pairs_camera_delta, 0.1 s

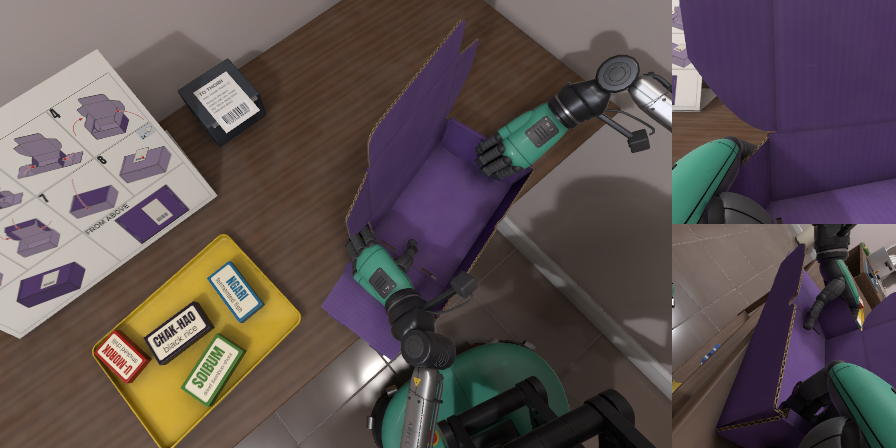R 300 -109 713, -17 13 98, -73 64 -21, 10, tips 19 33 122, 20 57 123, 4 61 123, -13 63 122, -28 63 109. L 93 28 695, 22 -39 89, 82 56 5, 76, tips 33 -6 125, 19 -99 125, 4 -95 125, -12 -92 122, -27 -91 108. Base. Camera 1449, -3 -31 -95

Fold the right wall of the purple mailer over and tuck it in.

R: position x=+3 y=-2 z=+17 rotation rx=-0.8 ry=-0.4 rz=+1.2 grip=-10 thumb thumb_x=+1 thumb_y=+32 thumb_z=-16 index index_x=+0 index_y=-14 index_z=-5 middle middle_x=+1 middle_y=-4 middle_z=-1 ring ring_x=+1 ring_y=-6 ring_z=-2 little little_x=+0 little_y=-2 little_z=+0 | L: position x=+2 y=+2 z=+11 rotation rx=-1.3 ry=-0.9 rz=+1.0 grip=+9 thumb thumb_x=-18 thumb_y=+10 thumb_z=-1 index index_x=+2 index_y=+4 index_z=+1 middle middle_x=+0 middle_y=+0 middle_z=+0 ring ring_x=-1 ring_y=+1 ring_z=+0 little little_x=+0 little_y=-1 little_z=-1 | base forward=+0 left=+0 turn_left=+0.0
